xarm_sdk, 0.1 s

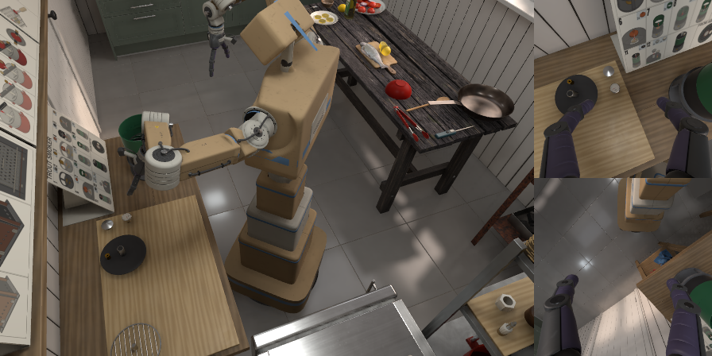R 371 -174 1237, 0 0 -100, 0 100 0, 126, tips 0 -74 146, 0 74 147. L 407 431 1123, 47 19 -86, 39 -92 1, 93, tips 0 58 146, 0 -51 147. Base. Camera -332 1029 2148, 24 -60 -77, -92 -39 2
right.set_servo_cartesian([370.6, -173.7, 1236.7, -179.8, -0.2, 180.0])
right.set_gripper_position(850)
right.move_thumb(0.0, -74.4, 146.1)
right.move_index(0.0, 73.6, 146.7)
left.set_servo_cartesian([407.2, 431.2, 1123.0, 179.2, -30.8, 23.6])
left.set_gripper_position(627)
left.move_thumb(0.0, 58.3, 146.3)
left.move_index(0.0, -51.4, 146.9)
base.move(0.0, 0.0, 0.0)

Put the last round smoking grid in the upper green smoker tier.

right.set_servo_cartesian([370.5, -173.7, 1236.7, -179.8, -0.1, 180.0])
left.set_servo_cartesian([381.4, 476.6, 1105.2, 180.0, -30.7, 28.7])
left.set_gripper_position(522)
left.move_thumb(0.0, 51.3, 146.3)
left.move_index(0.0, -40.4, 146.9)
base.move(-0.1, 0.0, 0.0)
